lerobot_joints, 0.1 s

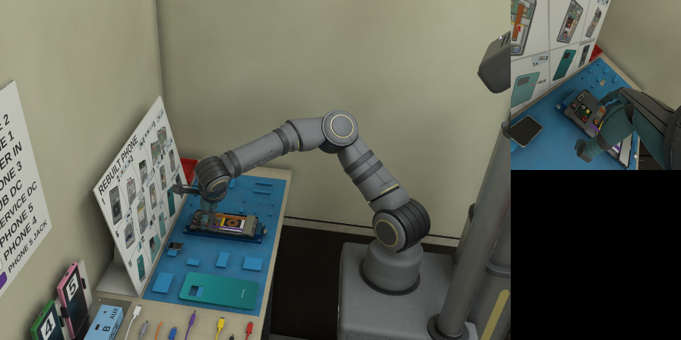R joints 43 50 76 90 104 -93 -48, 527 -23 62, 11 14 -98, 1 -99 -14, 45, tips 13 1 101, 13 82 103, 5 37 62. Torso joints 418. Base. Camera 265 979 928, 12 -81 -57, -99 -16 3
{"j1.pos": 42.7, "j2.pos": 50.2, "j3.pos": 75.7, "j4.pos": 90.3, "j5.pos": 104.3, "j6.pos": -93.0, "j7.pos": -47.9, "grip.pos": 56, "thumb_x.pos": 13.0, "thumb_y.pos": 1.5, "thumb_z.pos": 100.9, "index_x.pos": 12.6, "index_y.pos": 81.6, "index_z.pos": 103.1, "middle_x.pos": 5.4, "middle_y.pos": 36.5, "middle_z.pos": 62.2, "t1.pos": 417.6, "forward.pos": 0.0, "left.pos": 0.0, "turn_left.pos": 0.0}

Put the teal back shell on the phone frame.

{"j1.pos": 38.6, "j2.pos": 49.0, "j3.pos": 75.9, "j4.pos": 90.4, "j5.pos": 106.3, "j6.pos": -96.4, "j7.pos": -45.1, "grip.pos": 72, "thumb_x.pos": 13.3, "thumb_y.pos": -9.4, "thumb_z.pos": 103.7, "index_x.pos": 12.6, "index_y.pos": 87.6, "index_z.pos": 104.6, "middle_x.pos": 5.4, "middle_y.pos": 36.5, "middle_z.pos": 62.3, "t1.pos": 417.6, "forward.pos": 0.0, "left.pos": 0.0, "turn_left.pos": 0.0}
